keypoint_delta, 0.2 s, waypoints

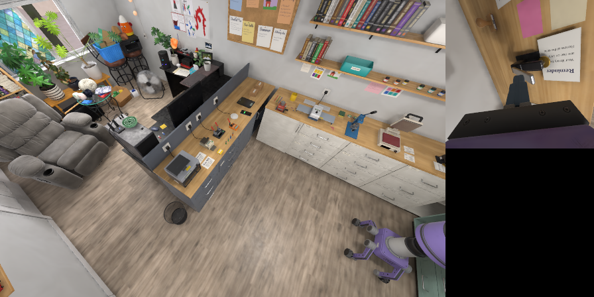R 2314 1219 723, 33 84 44, -50 55 -67, 0. Base. Camera 1501, 0 83 56, 100 0 0

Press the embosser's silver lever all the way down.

R499504501
